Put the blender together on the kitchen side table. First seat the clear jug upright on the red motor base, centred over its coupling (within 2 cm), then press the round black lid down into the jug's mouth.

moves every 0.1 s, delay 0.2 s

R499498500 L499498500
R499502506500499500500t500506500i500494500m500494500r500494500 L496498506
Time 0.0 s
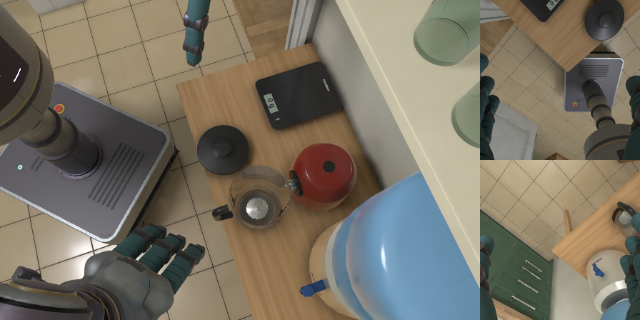C574 R462664235500600500544500590202t500381732i537616735m500616735r463616735e371515259 L491669379499600500455500411202t500620732i537383734m500383734r463383734e430501427

R500508515500497500500t500511500i500489500m500489500r500489500 L492499515
R501516528500494500500t500511500i500489500m500489500r500489500 L487499525
R503522539500491500500t500509499i500489499m500489499r500489499 L484498534
R503525543500490496500t500507499i500496499m500496499r500496499 L482498538
R502524540501489491500i500497500m500497500r500497500 L482499538
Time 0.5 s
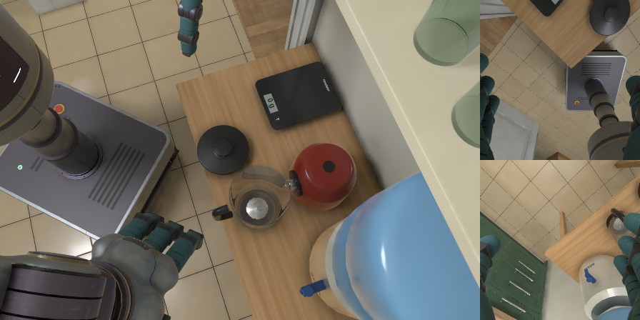C574 R463670243500600500538500592183t500392732i537604735m500604735r463604735e373515260 L488669386500600500455500411202t500620732i537383734m500383734r463383734e427500430

R500521534503489486500t500501502i500497501m500497501r500497501 L484499532
R499519528504490483500t500498500i500499500m500499500r500499500 L488498523
R499518524504491482500t500500501 L492497513
R500518522504491482500t500510502i500496501m500496501r500496501
R501518521504492482500t500503499i500501500m500501500r500501500 L499499500
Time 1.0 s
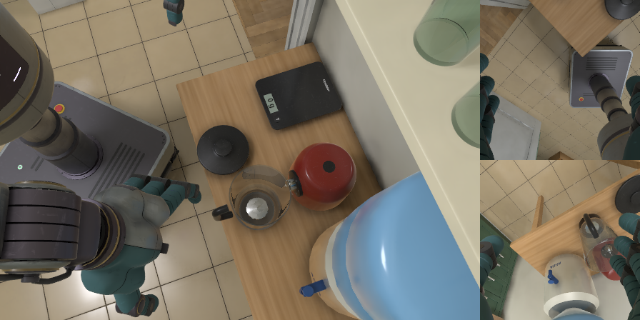C574 R465683263519598504518493598174t500396733i537598735m500598735r463598735e374515261 L481669403500600499455499411202t500620732i537383734m500383734r463383734e418496439

R502518519503492482500t500504500i500498500m500498500r500498500
R502519518503493481500t500497498i500502499m500502499r500502499
R502519518502493481500
R502520516501493481500
R504522514501494481500e522539482
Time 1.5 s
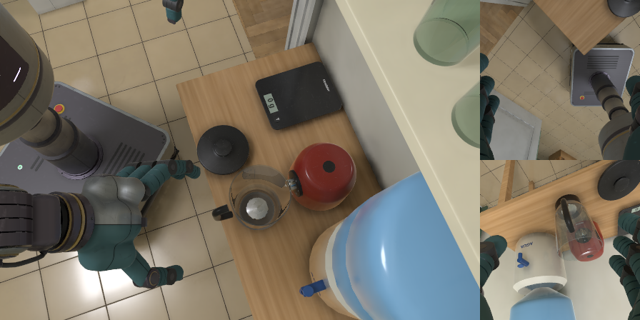C574 R468694275549586513499485599169t500400732i537598735m500598735r463598735e374519257 L481669404499600500455500411202t500620732i537383734m500383734r463383734e418496439

R506525511501494481500
R507526508500495481500
R508527507500495481500
R509529505499495480500
R512531502499496480500
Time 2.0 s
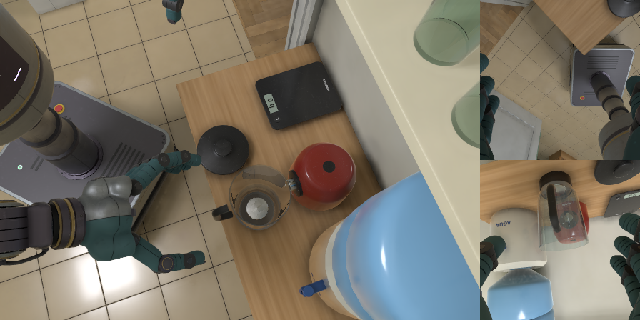C574 R473707283573565521483488598172t500399732i537599734m500599734r463599734e386539249 L481669404499600500455500411202t500620732i537383734m500383734r463383734e418496439

R513534501499497480500
R513531499499498483500
R510525498499499487500
R506515497499500492500
hold
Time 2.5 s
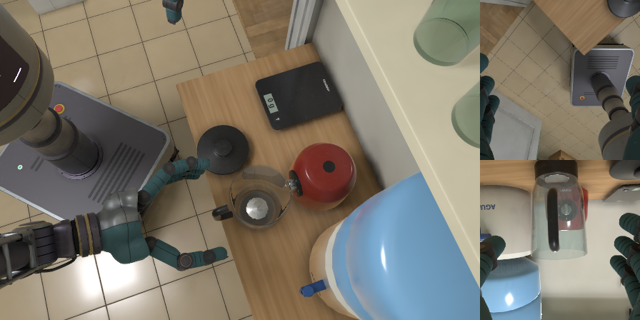C574 R482723284589538525473498596172t500399732i537599734m500599734r463599734e394579238 L481669404499600500455500411202t500620732i537383734m500383734r463383734e418496439

hold
R499498499
hold
hold
hold
R499497499 L498497500
